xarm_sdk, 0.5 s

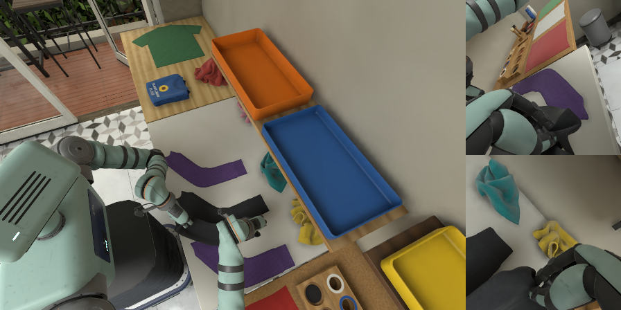R 551 -153 892, 0 0 -100, 100 -1 0, 0, tips 15 36 103, 19 49 105, 4 46 105. L 322 -35 892, 0 1 -100, -55 83 1, 0, tips 14 -36 102, 19 -48 105, 3 -46 104. Base. Camera 403 -276 1696, 21 46 -86, 91 -40 1
right.set_servo_cartesian([550.7, -153.3, 892.1, -179.9, -0.1, 89.4])
right.set_gripper_position(0)
right.move_thumb(14.9, 35.6, 103.2)
right.move_index(18.7, 48.5, 105.4)
right.move_middle(3.6, 46.3, 104.8)
left.set_servo_cartesian([322.1, -34.7, 892.2, 179.7, 0.1, -146.4])
left.set_gripper_position(0)
left.move_thumb(14.4, -36.3, 102.5)
left.move_index(18.8, -48.5, 104.7)
left.move_middle(3.3, -46.0, 103.7)
base.move(0.0, 0.0, 0.0)

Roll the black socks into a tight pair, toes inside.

right.set_servo_cartesian([563.6, -128.2, 854.6, -179.9, -0.1, 89.4])
right.set_gripper_position(2)
right.move_thumb(15.3, 51.1, 96.5)
right.move_index(17.0, 34.5, 99.4)
right.move_middle(3.7, 41.1, 102.6)
left.set_servo_cartesian([335.3, -8.8, 855.4, 179.7, 0.1, -146.4])
left.move_thumb(15.1, -50.0, 96.4)
left.move_index(17.3, -36.6, 99.7)
left.move_middle(3.6, -43.0, 102.2)
base.move(0.1, 0.0, 0.0)
